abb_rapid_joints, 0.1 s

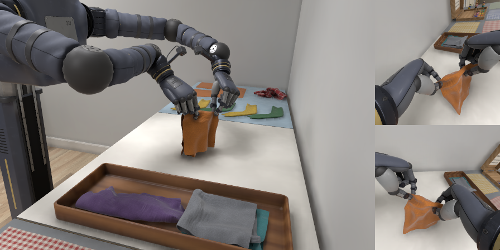R joints 74 11 -90 105 31 -103 134, 524 45 138, 26 27 -93, 79 -61 4, 0, tips 15 40 123, 16 57 124, 6 45 63, -10 43 56, -22 42 51. L joints 86 44 -99 86 114 -41 -7, 581 110 139, -23 -29 -93, -74 67 -3, 0, tips 16 -41 123, 16 -56 124, 6 -45 63, -10 -43 56, -22 -42 51. Torso joints 657. Base. Camera 725 -741 401, -25 91 -34, 96 28 4
T_ROB_R: MoveAbsJ [74.4,10.6,-90.3,105.0,31.1,-102.5,134.0], vmax, fine, tool0;
T_ROB_R: g_MoveTo 0.0;
T_ROB_R: Set_thumb [15.5,40.0,123.2];
T_ROB_R: Set_index [16.1,57.0,124.1];
T_ROB_R: Set_middle [6.5,44.8,63.1];
T_ROB_R: Set_ring [-9.7,42.6,55.9];
T_ROB_R: Set_little [-22.0,42.0,51.0];
T_ROB_L: MoveAbsJ [85.6,43.6,-98.5,85.8,114.3,-40.6,-7.0], vmax, fine, tool0;
T_ROB_L: g_MoveTo 0.0;
T_ROB_L: Set_thumb [15.9,-40.9,123.1];
T_ROB_L: Set_index [16.1,-56.5,124.2];
T_ROB_L: Set_middle [6.4,-44.7,62.9];
T_ROB_L: Set_ring [-10.0,-42.5,56.0];
T_ROB_L: Set_little [-21.8,-41.6,51.2];
Set_torso [657.2];
Set_base [0.0,0.0,0.0];

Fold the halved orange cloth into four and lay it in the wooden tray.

T_ROB_R: MoveAbsJ [77.5,12.5,-88.9,107.4,33.1,-102.7,130.6], vmax, fine, tool0;
T_ROB_R: Set_thumb [17.2,52.3,118.8];
T_ROB_R: Set_index [18.8,43.9,119.2];
T_ROB_R: Set_middle [6.4,44.6,63.3];
T_ROB_R: Set_ring [-10.7,42.4,56.0];
T_ROB_R: Set_little [-21.5,41.4,51.4];
T_ROB_L: MoveAbsJ [88.5,44.5,-98.5,88.3,113.0,-39.9,-2.0], vmax, fine, tool0;
T_ROB_L: Set_thumb [17.1,-53.8,118.0];
T_ROB_L: Set_index [18.1,-43.6,119.2];
T_ROB_L: Set_middle [6.3,-44.6,63.6];
T_ROB_L: Set_ring [-10.2,-42.8,55.6];
T_ROB_L: Set_little [-21.4,-41.6,51.2];
Set_torso [656.2];
